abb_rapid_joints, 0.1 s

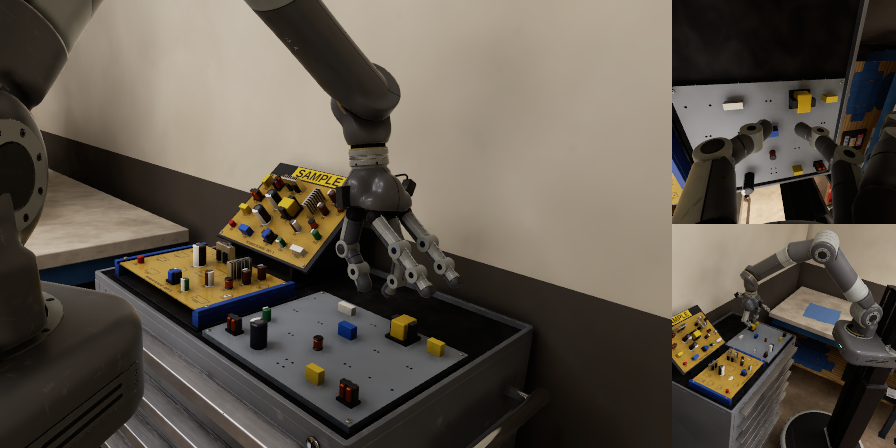R joints -11 42 -36 98 1 60 78, 580 -197 85, -11 -16 -98, -54 -82 19, 29, tips 0 -27 176, 30 125 157, 0 25 178, -30 124 157. Torso joints 899. Base. Camera -177 -329 378, 93 25 -26, 27 -96 5
MoveAbsJ [-11.0,41.9,-36.2,97.7,0.5,59.5,78.0], vmax, fine, tool0;
g_MoveTo 29.0;
Set_thumb [0.0,-27.4,175.7];
Set_index [30.3,124.9,156.7];
Set_middle [0.0,24.8,178.0];
Set_ring [-30.3,124.3,157.2];
Set_torso [898.7];
Set_base [0.0,0.0,0.0];

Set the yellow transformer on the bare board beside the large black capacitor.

MoveAbsJ [-7.5,43.0,-35.6,97.2,0.4,56.9,73.6], vmax, fine, tool0;
g_MoveTo 29.3;
Set_thumb [0.0,-27.0,175.7];
Set_index [30.3,125.1,156.7];
Set_middle [0.0,24.6,177.9];
Set_ring [-30.3,124.9,156.6];
Set_base [0.1,0.0,0.0];
